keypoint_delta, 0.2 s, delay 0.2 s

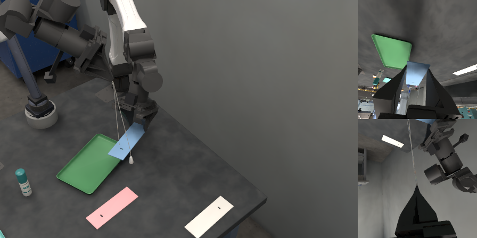R -146 633 791, 83 55 3, -7 5 100, 0. L -87 879 879, -19 89 -41, 90 -2 -44, 49. Camera 997, 3 69 72, 100 -4 0

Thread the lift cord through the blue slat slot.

R499499500500500500500500500 L504500498488497499512502500
